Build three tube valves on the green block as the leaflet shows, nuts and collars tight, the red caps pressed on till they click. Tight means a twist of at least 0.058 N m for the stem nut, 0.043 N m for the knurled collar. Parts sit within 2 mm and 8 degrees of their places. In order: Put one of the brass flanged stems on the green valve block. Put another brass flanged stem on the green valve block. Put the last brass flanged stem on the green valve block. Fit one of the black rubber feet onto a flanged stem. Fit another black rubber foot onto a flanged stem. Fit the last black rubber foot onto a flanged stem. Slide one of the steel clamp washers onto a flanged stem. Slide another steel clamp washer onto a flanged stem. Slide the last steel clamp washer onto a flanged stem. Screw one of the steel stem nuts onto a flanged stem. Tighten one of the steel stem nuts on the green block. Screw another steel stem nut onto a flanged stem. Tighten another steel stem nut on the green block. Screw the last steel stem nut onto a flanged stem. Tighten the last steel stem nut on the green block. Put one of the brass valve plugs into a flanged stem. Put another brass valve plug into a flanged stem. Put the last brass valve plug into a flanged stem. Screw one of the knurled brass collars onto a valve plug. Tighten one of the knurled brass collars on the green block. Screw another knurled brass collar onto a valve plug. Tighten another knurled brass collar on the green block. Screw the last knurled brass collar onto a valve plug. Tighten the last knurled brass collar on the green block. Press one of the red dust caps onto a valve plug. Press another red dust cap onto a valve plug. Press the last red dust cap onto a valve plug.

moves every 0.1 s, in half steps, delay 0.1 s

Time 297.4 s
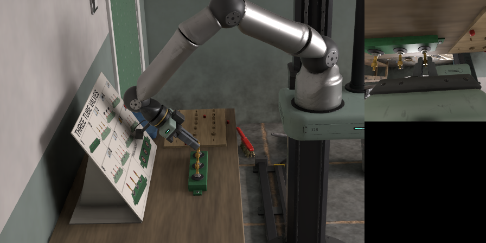C525 R496709656571570502498499600011e521606655

hold
hold
R498498501
R490488499492492505500
R481476500480480510500
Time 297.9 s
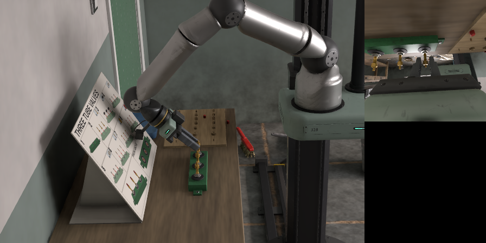C525 R496709656571570502498499600020e520606655

R484476501466462517500
R494484499451442524500
R503488501449432527500
R506490501450428529500
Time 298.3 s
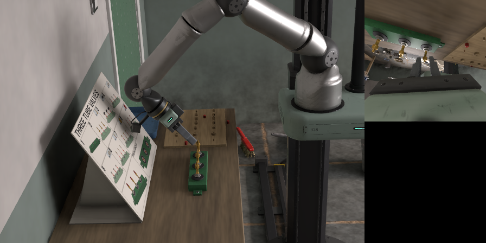C525 R493705656561579502468523592020e524598660

R504492500454424529500
R504492500459420528500
R504492500463418528500
R506490501468418527500
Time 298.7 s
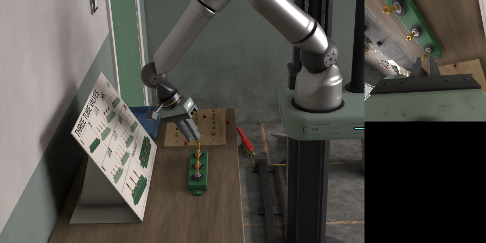C525 R494703656542591501419536546020e533586667

R506490501473416529500
R504492500479414530500
R504492500483414529500
R504494500486414527500
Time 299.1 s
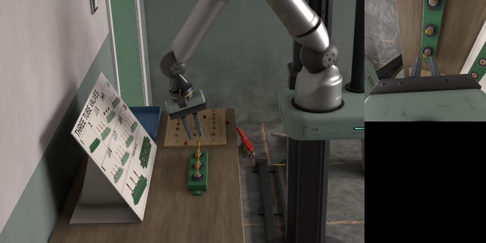C525 R495701656520598501404519479020e542577674

R504512500493428523500
R503536501497448518500
R502540499499472510500
R501528502499490503500
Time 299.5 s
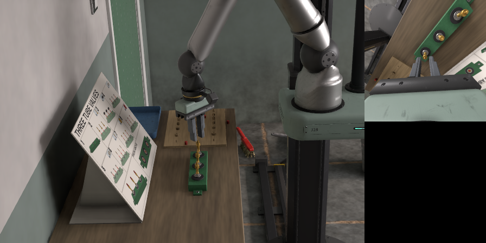C525 R496704656501600500428501431020e546574678

R500516500
R500506500500502500480
hold
hold
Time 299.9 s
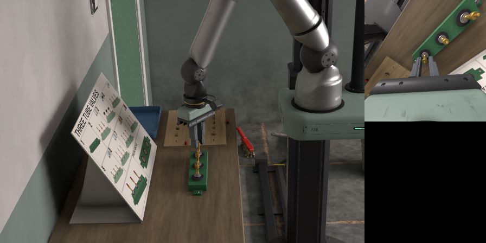C525 R496708656500600500430500428011e544575677

hold
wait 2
R500502500500548500500
R500504500500596500500
R502504499500612500500
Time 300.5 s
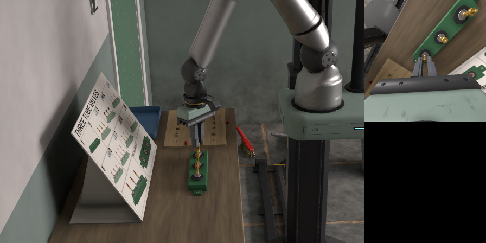C525 R496708656500600500420500440011e544575676

R500504500500612500500
R499504498500612500500e512506459
R499504498500612500500
R499504498500614500500
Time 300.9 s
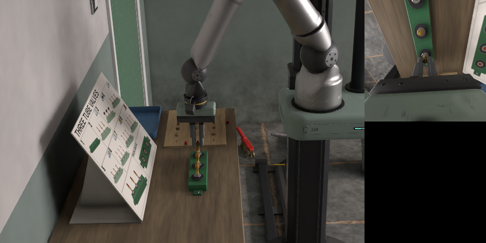C525 R496708656500600500402500522011e547576668

R500504500500614500500
R500504500500612500500
R500504500500612500500
R500504500500614500500
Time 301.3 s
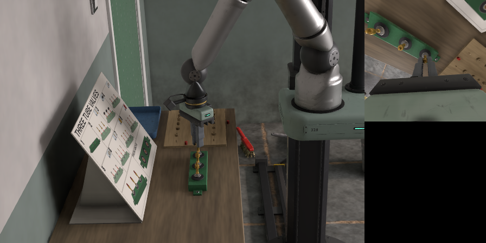C525 R496708656500600500454500589011e550577660

R500504500500614500500
R500504500500612500500
R500504500500612500500
R500504500500614500500
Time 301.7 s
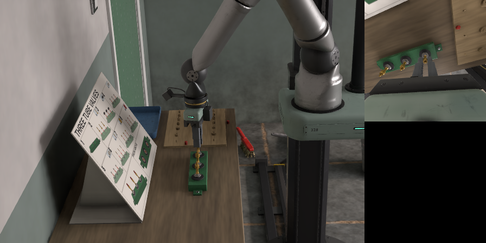C525 R496708656500600500538500592011e553579652

R500504500500614500500e515524448
R500504500500614500500
R500504500500614500500
R498504501500612500500
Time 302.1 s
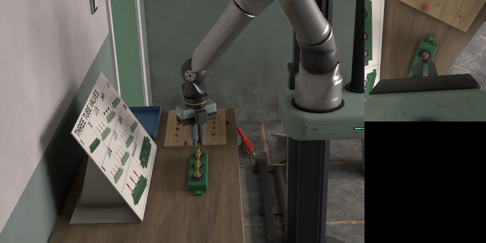C525 R496708656500600500595500530011e557584642

R498504501502612499500
R500504500503614501500
R500504500501614502500
R500504500500612500500
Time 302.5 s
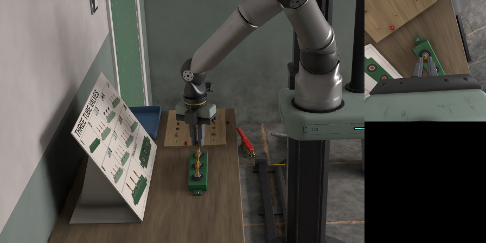C525 R496708656500600500584500446011e560590632

R498504501500604500500
R500504500500566500500
hold
hold
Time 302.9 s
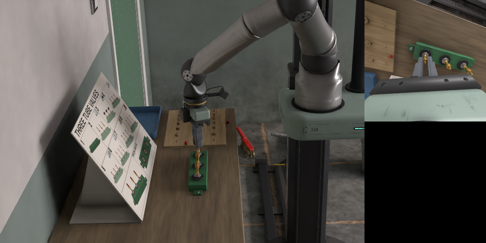C525 R496708656500600500529500404011e562596625

hold
R500500500500500500500
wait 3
R500500500500500500510
R500500500500500500509
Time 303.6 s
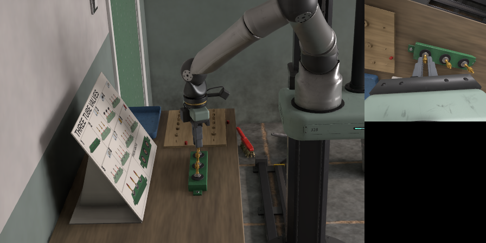C525 R496708656500600500527500404011e562596625

hold
hold
R500500500500482500500
R500500500500438500500
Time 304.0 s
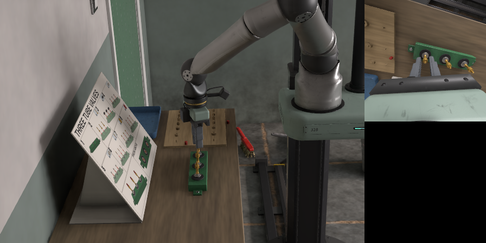C525 R496708656500600500529500404020e562596625

R501500502500402500500
R499500503500390500500
R500500500500388500500
R500500500500390500500
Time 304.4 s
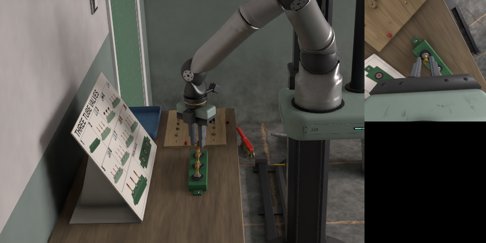C525 R496708656500600500586500448020e560590632

R500500500500390500500
R500498500500390500500
R500498500500388500500
R500500500500388500500
